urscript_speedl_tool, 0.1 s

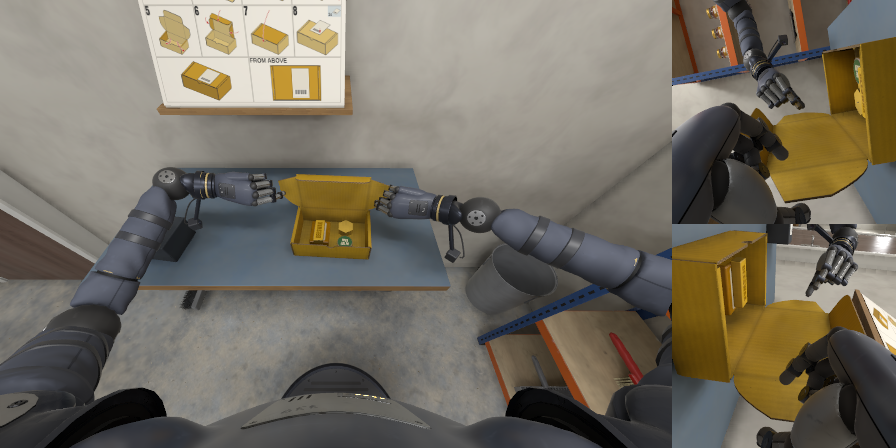R 142 454 429, -24 54 80, -97 -17 -18, 28, tips 15 17 124, 15 76 126, 6 44 74, -10 40 66, -21 39 59. L -166 423 445, 62 43 66, -77 20 60, 28, tips 14 -17 124, 15 -76 125, 6 -43 74, -10 -40 66, -22 -39 60. Base. Head 0 52. Camera 1434, 0 79 62, 100 0 0

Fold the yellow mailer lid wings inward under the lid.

speedl(in_tool([-0.017, -0.017, 0.012, -0.28, -0.21, -0.55]), a=5) # right
rq_move(180) # right
set_thumb([0.000, 0.000, 0.000]) # right
set_index([0.000, 0.000, 0.000]) # right
set_middle([0.000, 0.000, 0.000]) # right
set_ring([0.000, 0.000, 0.000]) # right
set_little([0.000, 0.000, 0.000]) # right
speedl(in_tool([0.028, 0.025, 0.043, -0.21, -0.03, 0.30]), a=5) # left
rq_move(183) # left
set_thumb([0.000, 0.000, 0.000]) # left
set_index([0.000, 0.000, 0.000]) # left
set_middle([0.000, 0.000, 0.000]) # left
set_ring([0.000, 0.000, 0.000]) # left
set_little([0.000, 0.000, 0.000]) # left
set_base([0.000, 0.000, 0.00])
set_head([0.00, 0.00])
